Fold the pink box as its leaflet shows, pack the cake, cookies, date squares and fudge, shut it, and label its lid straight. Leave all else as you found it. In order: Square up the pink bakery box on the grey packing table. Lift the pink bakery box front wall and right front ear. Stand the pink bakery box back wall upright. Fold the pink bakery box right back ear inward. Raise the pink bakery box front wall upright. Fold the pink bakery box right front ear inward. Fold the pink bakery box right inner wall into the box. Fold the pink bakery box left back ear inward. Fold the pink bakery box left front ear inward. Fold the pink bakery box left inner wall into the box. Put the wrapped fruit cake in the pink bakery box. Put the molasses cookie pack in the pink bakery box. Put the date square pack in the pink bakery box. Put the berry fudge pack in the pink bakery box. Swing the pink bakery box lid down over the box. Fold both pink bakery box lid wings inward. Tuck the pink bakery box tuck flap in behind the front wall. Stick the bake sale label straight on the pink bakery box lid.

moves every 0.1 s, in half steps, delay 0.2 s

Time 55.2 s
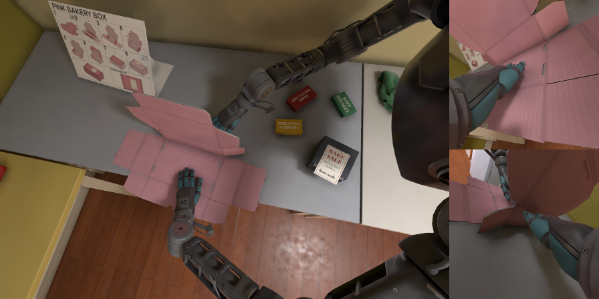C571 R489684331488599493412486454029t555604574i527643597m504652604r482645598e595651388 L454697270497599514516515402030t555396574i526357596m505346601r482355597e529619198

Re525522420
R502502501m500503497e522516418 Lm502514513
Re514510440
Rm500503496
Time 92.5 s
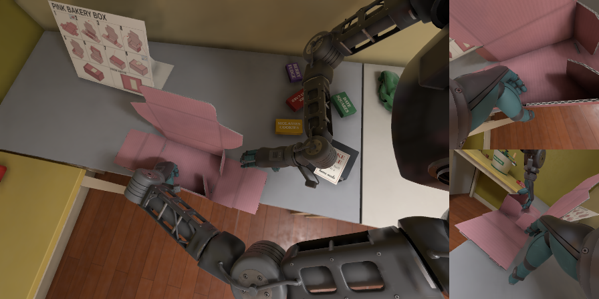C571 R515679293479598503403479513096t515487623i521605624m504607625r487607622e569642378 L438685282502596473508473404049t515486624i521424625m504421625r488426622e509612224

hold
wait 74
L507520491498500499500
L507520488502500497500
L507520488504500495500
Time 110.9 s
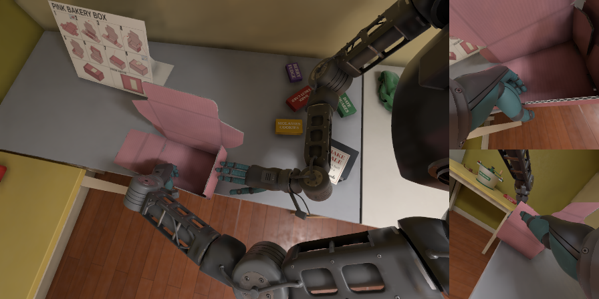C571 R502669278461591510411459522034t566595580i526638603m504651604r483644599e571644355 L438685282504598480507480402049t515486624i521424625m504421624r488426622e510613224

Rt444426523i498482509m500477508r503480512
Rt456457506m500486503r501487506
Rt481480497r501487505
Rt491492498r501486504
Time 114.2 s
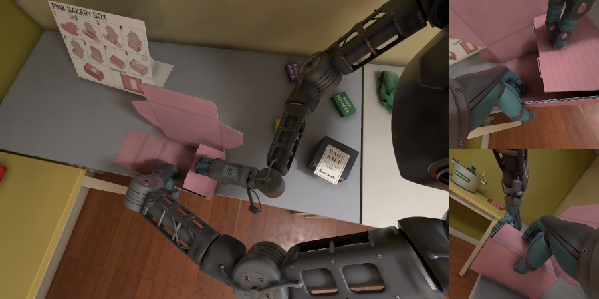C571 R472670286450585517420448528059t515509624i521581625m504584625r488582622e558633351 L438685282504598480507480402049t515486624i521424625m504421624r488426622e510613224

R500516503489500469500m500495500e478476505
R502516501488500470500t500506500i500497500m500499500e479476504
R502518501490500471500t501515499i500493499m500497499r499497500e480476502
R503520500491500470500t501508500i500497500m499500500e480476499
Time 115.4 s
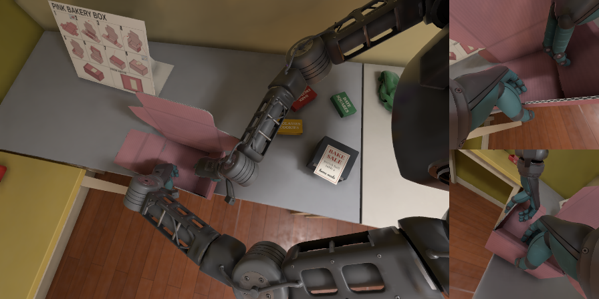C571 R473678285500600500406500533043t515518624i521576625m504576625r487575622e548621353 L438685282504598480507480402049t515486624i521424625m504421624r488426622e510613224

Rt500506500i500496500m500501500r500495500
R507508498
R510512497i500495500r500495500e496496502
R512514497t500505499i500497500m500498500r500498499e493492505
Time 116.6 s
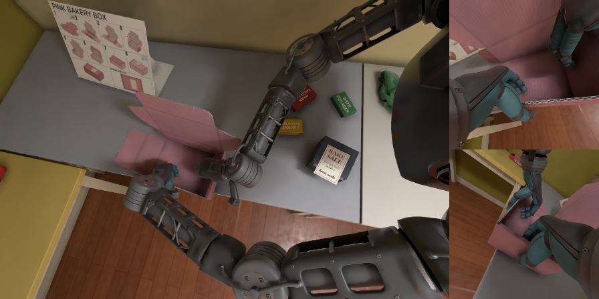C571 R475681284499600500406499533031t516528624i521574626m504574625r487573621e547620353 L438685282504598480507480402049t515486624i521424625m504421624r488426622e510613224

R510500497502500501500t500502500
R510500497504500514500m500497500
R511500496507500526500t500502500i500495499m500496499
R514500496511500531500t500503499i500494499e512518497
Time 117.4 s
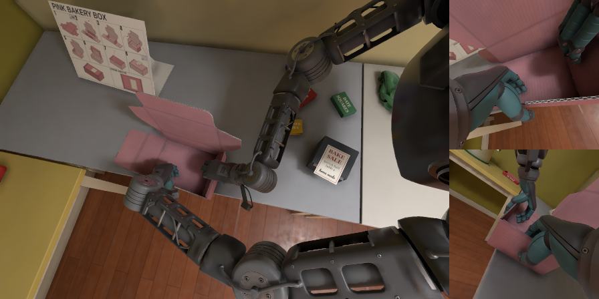C571 R477681284478597508408476532021t516534622i521570625m504571625r487572621e550624354 L438685282504598480507480402049t515486624i521424625m504421624r488426622e510613224

Rt501507498i500492498m500495499
Rt501509497i500491498
Rt501509497i500490497m500494499r500499500 Li500498500
Rt501511496
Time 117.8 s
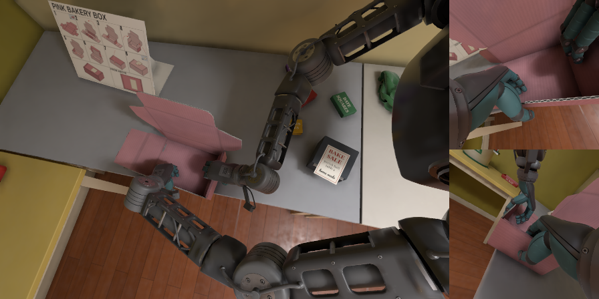C571 R477681284477597508409476532018t516536623i521568625m504569625r487571621e550624354 L438685282504598481507481402049t515486624i521423625m504421625r488426622e510613223

Rt501512496i499489497r500499500
R501500498502500501500t501513495i499489497r500499500 L502508497496500499500
R501498498502500504500t501514495i499488497m500494498r500498500 L505518491494500498500
R502496497504500514500t501516494i500487497 L506520489492500497500
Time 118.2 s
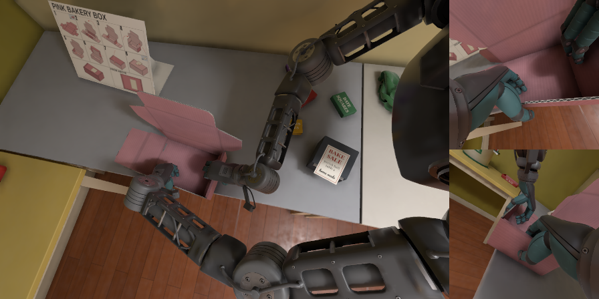C571 R477681284477597508409476532017t516536622i521568625m504568625r487571621e550624353 L438685282504598481507480402049t515486624i521423625m504421625r488426622e510613224

R505496497509500525500e516518492 L507520488
R508498496511500531500t502519493i500486496m500493498r500498500e524528489
R510498497511500534500t502521492e526528487
R508496496509500527500t502522491i499485495m501492497r500498500e519520489
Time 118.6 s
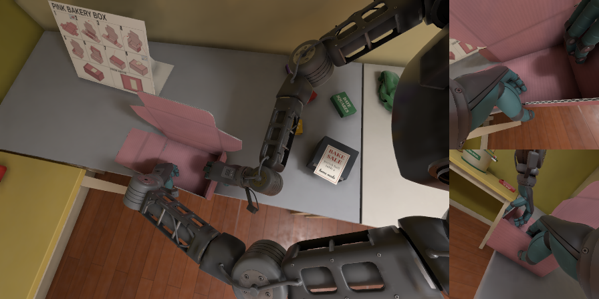C571 R477680284468594512411466531016t516536623i521567625m504567625r488569621e551626352 L438685282504598480507479402050t515486624i521422625m504421624r488426622e510613224

hold
R501496498497500495500t502523490i499483494m501491496r500496499 L506520489
R499494502492500478500e502504507
R496496505491500470500t502525489i499482494
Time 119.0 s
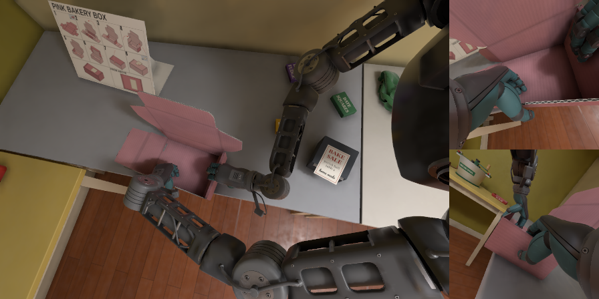C571 R477680284452586517419449529016t516536623i521567626m504567626r487569621e555630350 L438685282505598480507479402049t515486624i521423625m504421624r488426622e510613224

R495498503490500467500t502527488i499482494m500491497
R495498503490500467500t503529486i499482494e486488504
R496500505488500467500e479480507
R496502505488500467500e477472507
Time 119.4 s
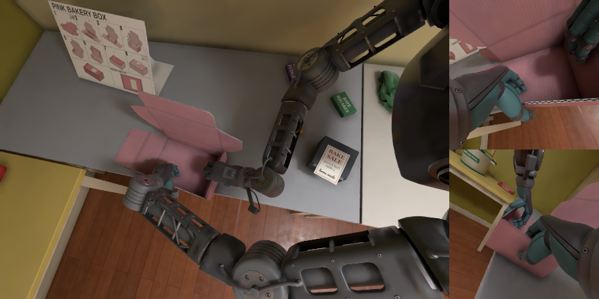C571 R477680284471595511410469532015t516535623i521565625m504566625r487566621e555630351 L438685282505598480507480402049t515486624i521423625m504421624r488426622e510613224

R496506505489500466500t503531485r500498500e475468503
R498506503491500473500
hold
Rt503533484i500486496m500495499r500498500
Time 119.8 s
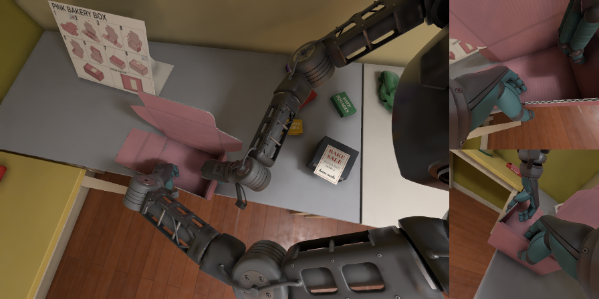C571 R476679284496600501406496533015t516534624i521563624m504564624r487564620e550624353 L438685282505598480507479402049t515486624i521423625m504421624r488426622e510613224

hold
hold
R507508501503500505500e495494503
R510508500506500518500e495496506
R510506500509500525500m500496500r501497500e501502506
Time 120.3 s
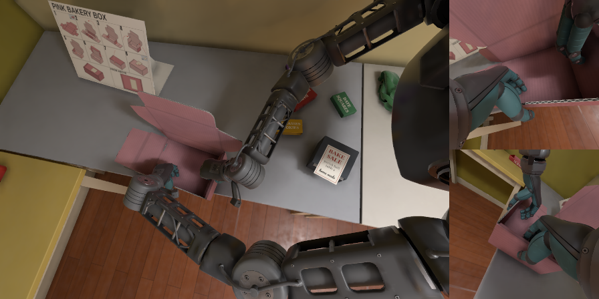C571 R476679284499600500406499533015t516534624i521563624m504564624r487563621e550624353 L438685282505598480507480402049t515486624i521423625m504421624r488426622e510613224

R511506499510500529500e504508501
R511506499510502529500m500494498r501496499e511514496
R508506499510502529500i499484495r500494498e519524489
R508504499511500531500e524528489
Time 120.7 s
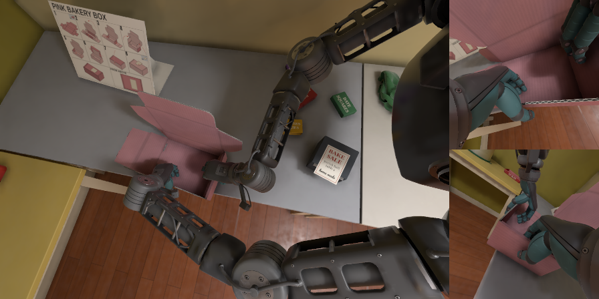C571 R477679284479597508408477532014t516536623i521565625m504565625r488565622e550624353 L438685282505598480507480402049t515486624i521423625m504421624r488426622e510613224

R508504499511500531500t503529485i499482494m501492497e524528489
R508502499511500531500e524526486
R506500499511502531500e526526483
R504500498509502525500t502526487i499481493m500491496r501491497
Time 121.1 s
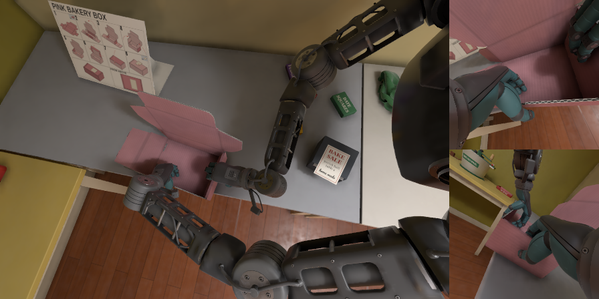C571 R477680284461591514414458530014t516538622i521566626m504566626r487566622e554629352 L438685282505598480507480402049t515486624i521423625m504421624r488426622e510613224

hold
R500496500500500497500
R498496503494500485500
R496496502491500475500
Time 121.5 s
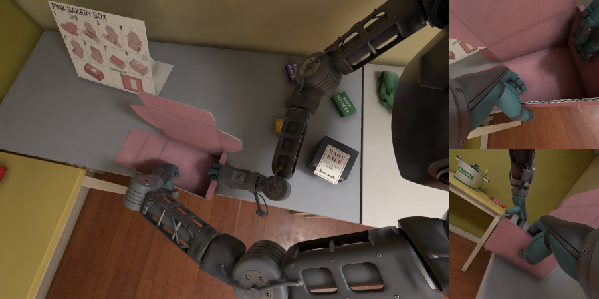C571 R478680284448583519422445528011t516538622i521565625m504565625r487565622e557632349 L438685282505598480507480402049t515486624i521422625m504421624r488426622e510613224

R495496503491500473500
R495498503491502473500i499485495m501494499
R495500503491502470500e489488501
R495502503491500470500e481478505
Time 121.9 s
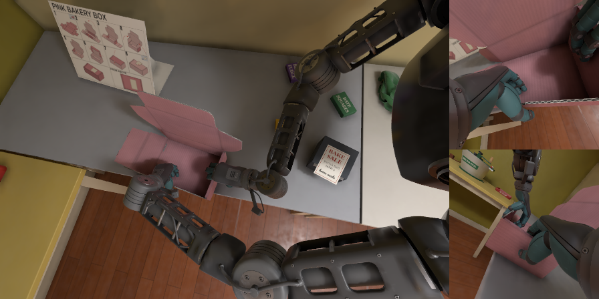C571 R477680284465593512412463531010t516538622i521563625m504563624r488563621e556632351 L438685282505598480507480402049t515486624i521422625m504421624r488426622e510613224

R495502503489500469500t503528487e477474507
R493504505489500469500e475472506
R495506506489500469500t504529485i500488496m500497498e476472504
R499506504491502475500e483476502
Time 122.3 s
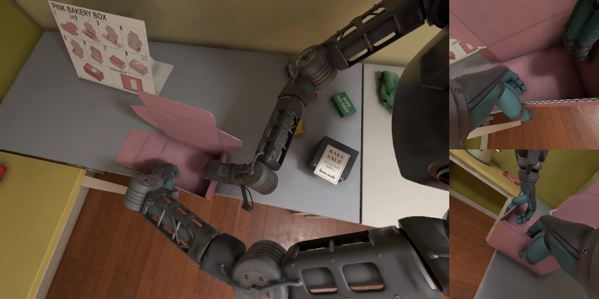C571 R477679284487599505407486533010t515536623i520561624m505562625r488561621e552626352 L438685282505598480507480402049t515486624i521422625m504421624r488426622e510613224

R500506503
Rt504531484i500490497m499498500r500498499
hold
hold
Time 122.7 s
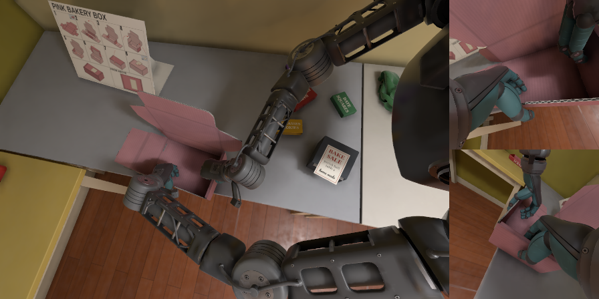C571 R476679284499600500406499534010t516536623i520561624m505561624r488560620e549623352 L438685282505598480507479402049t515486624i521422625m504421624r488426622e510613224

R503506502502500507500
R507506501506500518500
R507506501510500526500
R508504499510500529500
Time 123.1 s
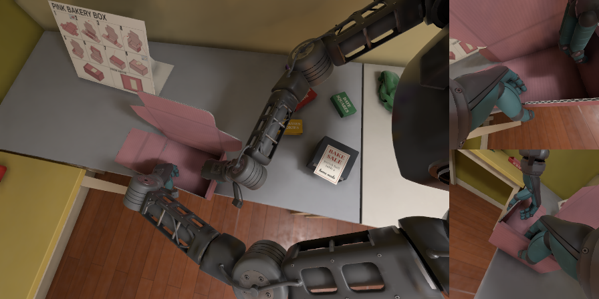C571 R477679284493600502406492533010t516536623i520561624m504562625r488561620e550624353 L438685282505598480507480402049t515486624i521422625m504421624r488426622e510613224

R508504499510500529500
R507504501511502531500
R507504501511502531500e515518491
R506502499511500531500t503528486i500487495m501495498e523526487
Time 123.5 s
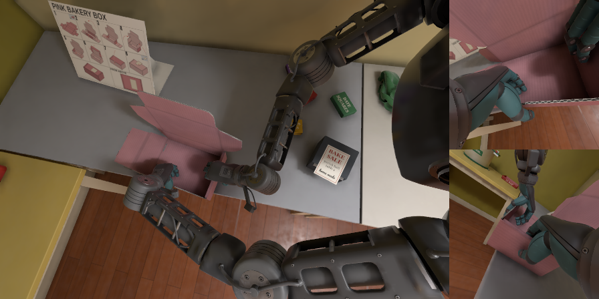C571 R477680284474596509409472532010t516538622i520563625m504563625r488563621e551626353 L438685282505598480507480402049t515486624i521422625m504421624r488426622e510613224

R506500499511500531500e524526486
R506500499511502531500e526524483
R504498498509502525500t503525488i500487496r500494498
hold
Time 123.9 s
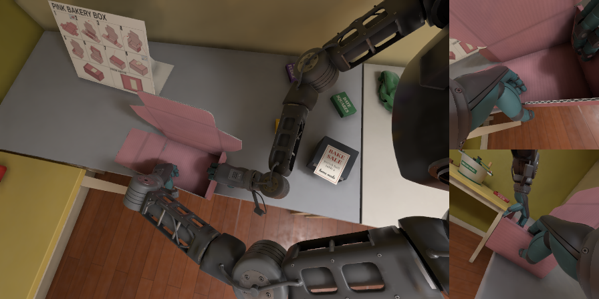C571 R478680284453587517418450529007t516540621i521562624m504562625r488563621e555630351 L438685282505598480507480402049t515486624i521422625m504421624r488426622e510613224

R500496500498500499500
R497496500496500486500
R496496502495500478500m500497498r501493497
R496498502493500474500
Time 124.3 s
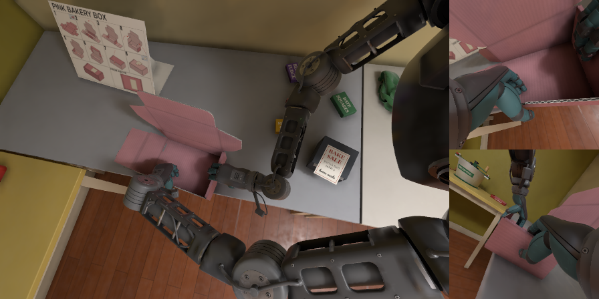C571 R478680284454587516418451530007t515540622i521562624m505562625r487562621e557632350 L438685282505598480507480402049t515486624i521422625m504421624r488426622e510613224

R495498503491500473500t504526487i499489496
R493500505491500473500
R493500505491500470500t504528486i499488496m500496499e479480507
R493502505491500470500r500496498e471470508
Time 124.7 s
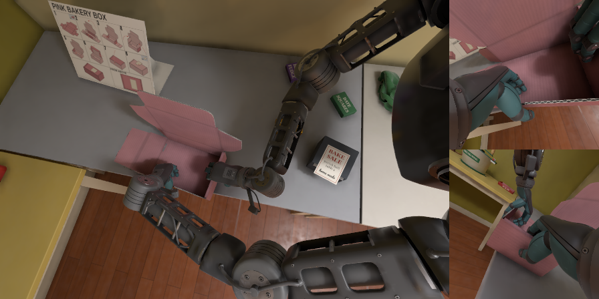C571 R477680284471595510410469532006t516540622i521560624m504561624r488561620e556631351 L438685282504598480507479402049t515486624i521422625m504421624r488426622e510613224

R493502505491500470500e472468506
R493504505491502470500t504529485r500497499e475468503
R495504506493502477500e482476501
Rm500498500r501498500
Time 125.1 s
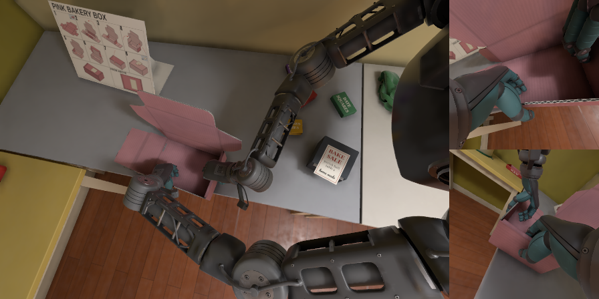C571 R477680284492600503406492533005t515539622i521559624m504560624r487559619e552626353 L438685282504598480507479402049t515486624i521422625m504421624r488426622e510613224

R499504504498500496500
Rt504530484i500490497
hold
L507492491
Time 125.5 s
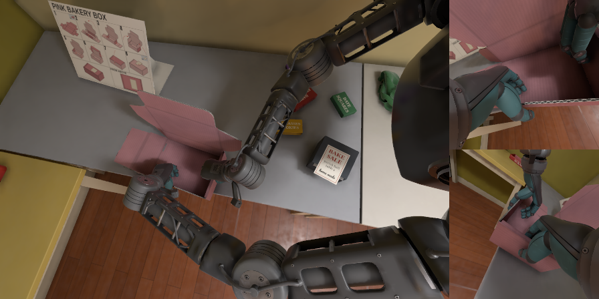C571 R477679284500600500406500533005t516539623i521559624m504560624r488559620e549623353 L438685282505598480507479402049t515486624i521422625m504421624r488426622e510613224

Ri499490497 L507448491
Rt504530484i499487496m500495499r500497499 L502404491497500500500t500499500m500500501r500501500
L499390482t500505500i500496500m500495500r500490500
Rm500494498 L509410456
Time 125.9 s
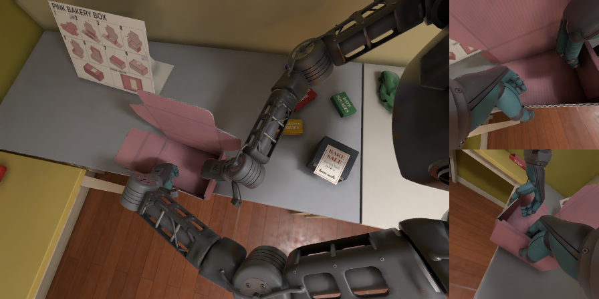C571 R477680284500600500406500533005t516541622i521560625m504561625r488560620e549623353 L439678281505597478507477403050t515486624i521421625m504421625r488426622e510611222

L516434428t500504500i500496500m500496500e519468431
R507506513501492498500 L521462445502494501500e526478434
R517506534501476498500e496504566 L527484498506484505500e524494453
R522506553501466498500e498504593 L533500539509476507500
